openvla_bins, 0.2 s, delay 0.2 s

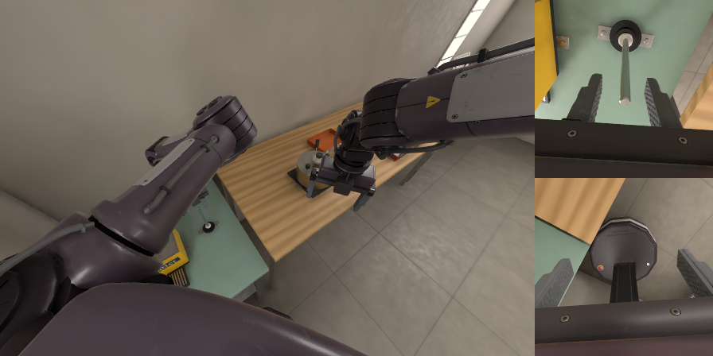R 172 56 468, 0 67 75, 94 25 -23, 110. L -268 130 707, 8 73 67, 77 -48 42, 44. Base. Camera 765, 0 -66 -75

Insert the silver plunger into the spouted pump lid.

128 128 128 128 128 128 255 128 128 128 128 128 128 10 128 128 128
